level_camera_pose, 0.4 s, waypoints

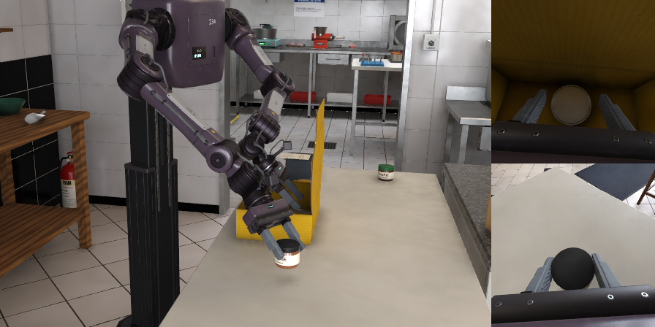R 106 546 1224, 50 64 -58, -76 1 -65, 57. L 157 555 1590, 67 73 -14, -20 0 -98, 81. Base. Camera 627, 0 27 96, 100 -1 0
R527636556550564442424501435057 L539639648567573486480500402081 B500500500

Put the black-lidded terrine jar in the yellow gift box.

R525619574558564450434501425047 L539625663568572487481500402085
